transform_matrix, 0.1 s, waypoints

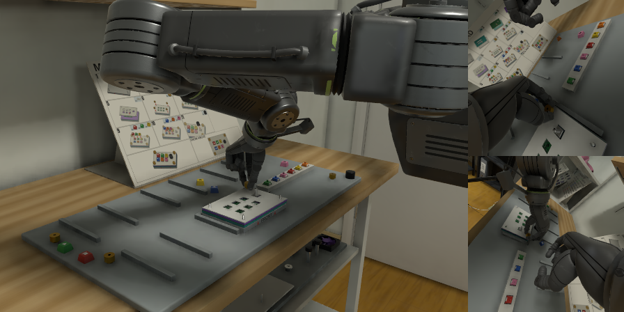R 441 -128 139, 0 0 -100, 34 94 0, 11, tips 15 23 90, 14 56 91, 6 36 62, -8 34 55, -18 33 50. L 430 -5 49, 0 0 -100, -90 43 0, 7, tips 8 -28 105, 21 -44 105, 8 -51 106, -8 -35 53, -18 -34 48. Base. Camera -41 673 361, 58 -76 -30, -79 -61 3
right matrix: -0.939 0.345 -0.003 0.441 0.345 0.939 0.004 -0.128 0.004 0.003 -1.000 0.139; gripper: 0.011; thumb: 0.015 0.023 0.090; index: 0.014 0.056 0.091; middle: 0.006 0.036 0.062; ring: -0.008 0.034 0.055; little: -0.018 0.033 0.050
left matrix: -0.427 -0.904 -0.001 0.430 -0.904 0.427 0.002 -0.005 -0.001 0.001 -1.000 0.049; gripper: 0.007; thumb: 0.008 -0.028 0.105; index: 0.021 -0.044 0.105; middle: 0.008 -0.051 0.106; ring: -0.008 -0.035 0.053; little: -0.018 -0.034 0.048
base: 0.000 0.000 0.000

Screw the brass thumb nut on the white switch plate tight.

right matrix: -0.939 0.345 -0.003 0.442 0.344 0.939 0.004 -0.128 0.005 0.002 -1.000 0.139; index: 0.014 0.057 0.091
left matrix: -0.423 -0.906 -0.001 0.430 -0.906 0.423 0.001 -0.005 -0.001 0.002 -1.000 0.049; gripper: 0.013; thumb: 0.007 -0.024 0.105; index: 0.026 -0.047 0.106; middle: 0.007 -0.056 0.106; ring: -0.008 -0.035 0.052; little: -0.018 -0.034 0.049
base: 0.001 0.001 -0.001
